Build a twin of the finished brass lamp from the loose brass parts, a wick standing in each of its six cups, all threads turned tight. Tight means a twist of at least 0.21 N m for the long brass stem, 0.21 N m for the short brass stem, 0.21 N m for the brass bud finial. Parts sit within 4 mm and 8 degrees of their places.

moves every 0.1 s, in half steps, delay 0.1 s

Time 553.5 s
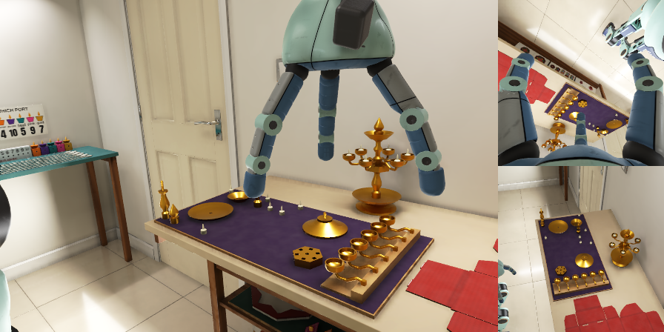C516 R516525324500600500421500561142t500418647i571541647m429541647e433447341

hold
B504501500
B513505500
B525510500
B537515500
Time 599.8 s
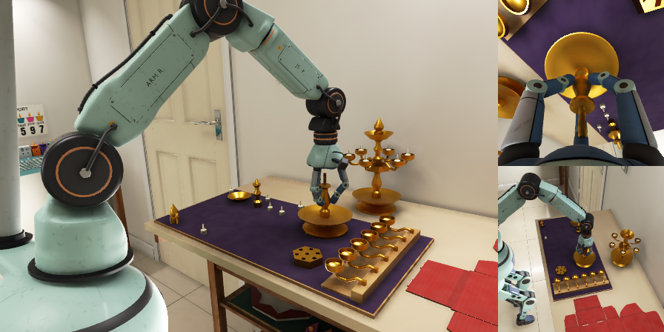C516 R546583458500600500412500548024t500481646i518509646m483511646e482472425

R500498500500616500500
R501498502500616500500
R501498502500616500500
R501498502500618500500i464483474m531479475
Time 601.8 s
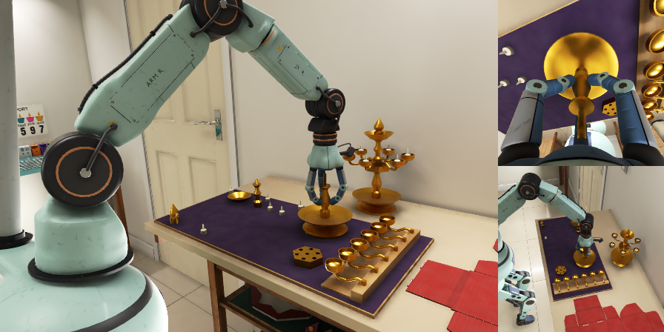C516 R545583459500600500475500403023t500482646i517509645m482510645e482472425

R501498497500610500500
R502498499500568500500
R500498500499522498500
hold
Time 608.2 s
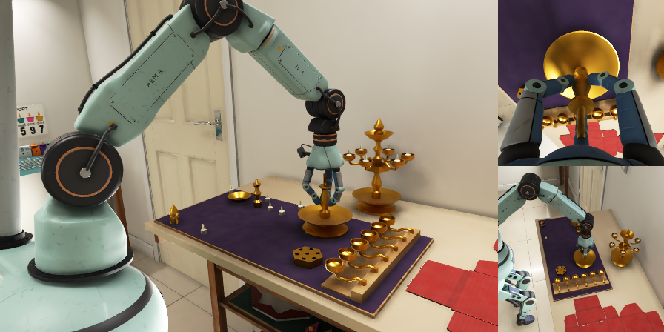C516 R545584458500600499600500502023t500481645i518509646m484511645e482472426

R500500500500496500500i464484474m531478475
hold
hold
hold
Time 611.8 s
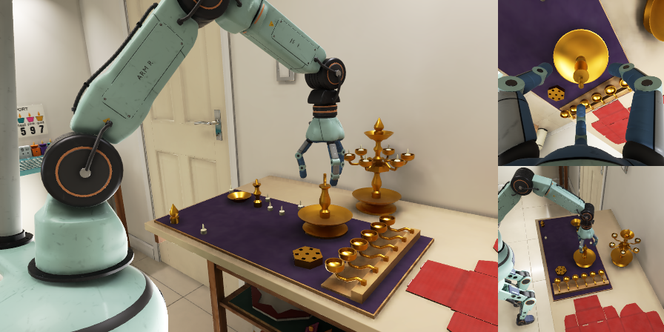C516 R544561456501600500592499460095t500444647i548527647m452528647e474463420

R471478438498530501500
R464544422500538500500
R461576417500542500500
R460580419500542500500
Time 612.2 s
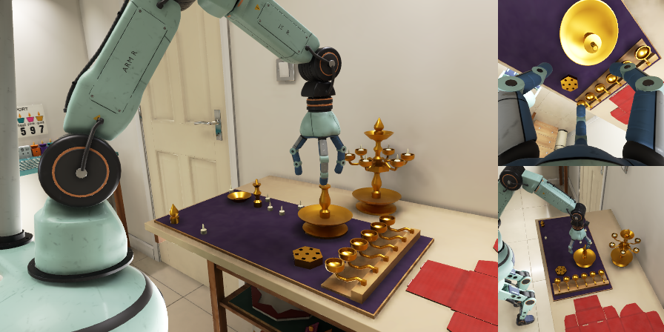C516 R537565441501600500578499437096t500444647i548528647m451528647e468458414

R461582421500542500500
R462582423500540500500
R465580430498538501500
R470576439498532501500
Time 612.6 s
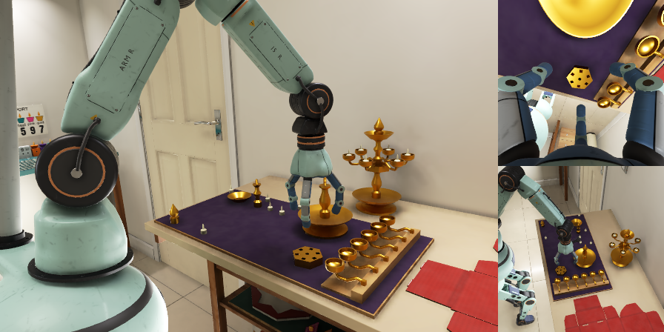C516 R529583424500600500555500417096t500444647i548528647m451528647e471458411

R481564463500518500500
R492546484499506498500
R497526495
hold
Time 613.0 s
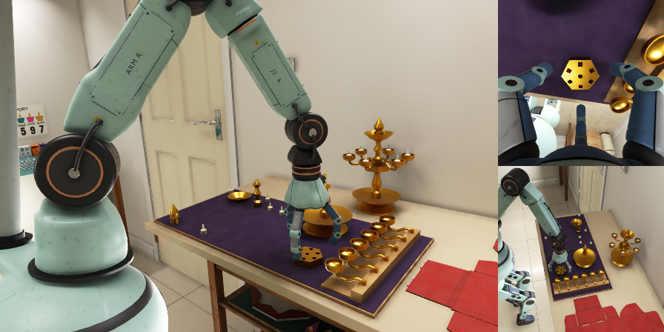C516 R526594419501600500548500412096t500444647i548528647m451528647e476462411

hold
hold
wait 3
R502516504t500513500i489494500m510494500
R501532506501498502500
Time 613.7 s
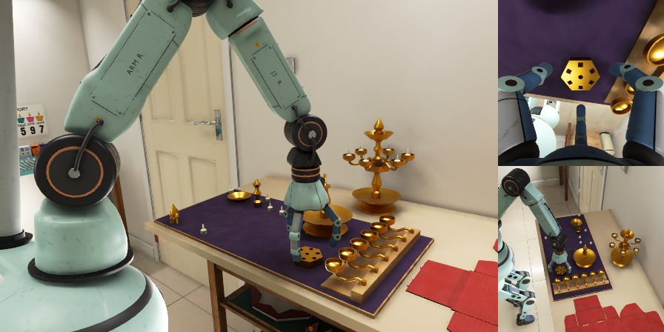C516 R526594419501600500548499412095t500444647i548528647m452528647e477462411

R500536504t500511500i490494500m510494500
R500528500t500512500i490494500m510494500
R499516498t500512500i490494500m511494500
Rt500501500i498499500m502499500
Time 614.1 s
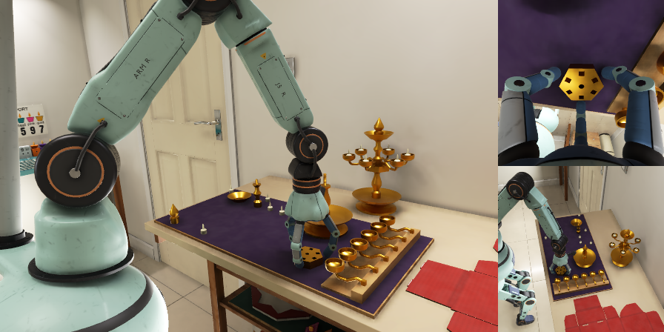C516 R526601420500600500549500413063t500462647i535520647m465520647e481466413

Rt500509497i487493496m512493496
Rt500521492i473484488m526485488
Rt500532486i461478478m538478478
Rm537479479
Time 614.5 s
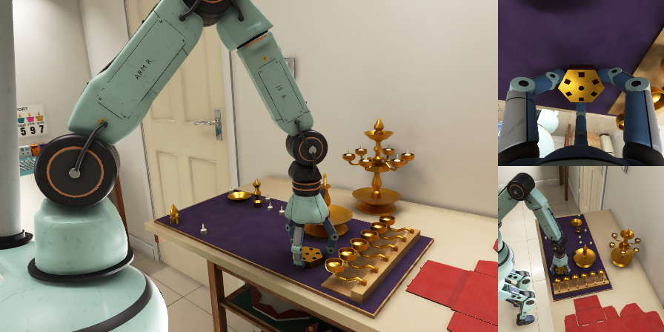C516 R526602420500600500549500413055t500465646i531518646m469518646e481466413

Ri463479479
Rm536479480
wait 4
R500496500
hold
hold
hold
R503470503
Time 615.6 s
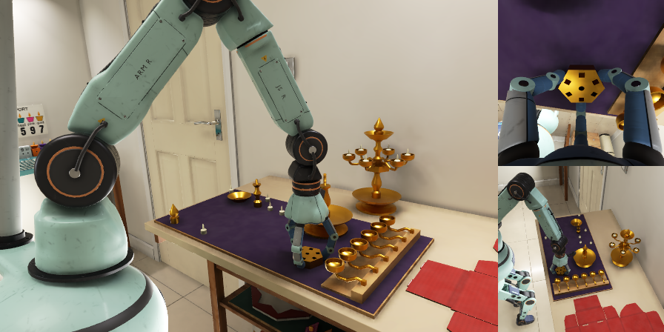C516 R526602420500600500549500413055t500465646i531518646m469518646e481466413

R506440508500498500500
R517418527500482500500
R531406547500466500500
R540402563498458501500
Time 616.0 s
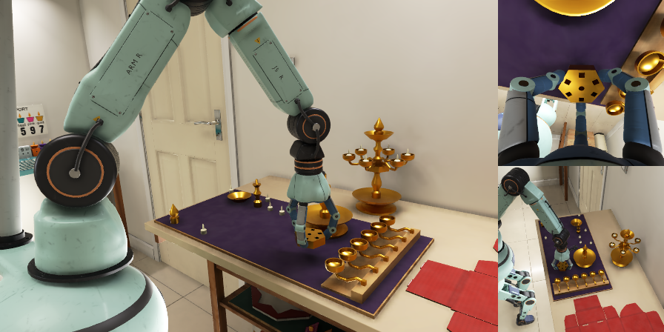C516 R530585426500600500560500420055t500465646i531518646m469518646e473460412

R542406567498456501500
R545406568501454502500
R545406568503454501500
R544414566502456499500
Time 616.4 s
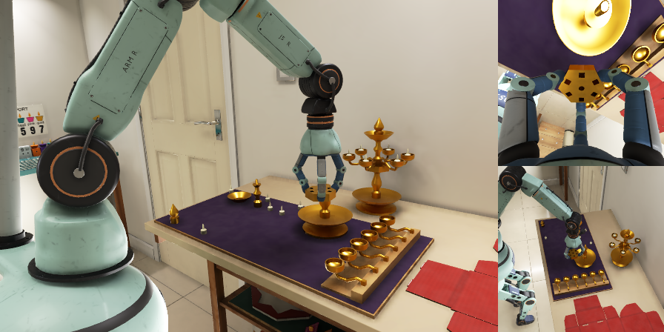C516 R540564440500600500584500445055t500465646i531518646m469518646e470459414

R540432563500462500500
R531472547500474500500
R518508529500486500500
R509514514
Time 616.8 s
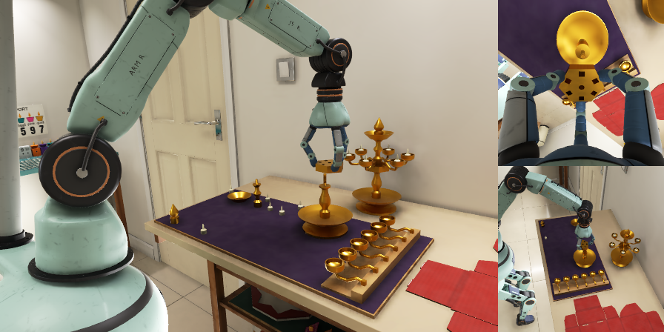C516 R546557451499600499593500464055t500466645i531518646m469518646e474463418

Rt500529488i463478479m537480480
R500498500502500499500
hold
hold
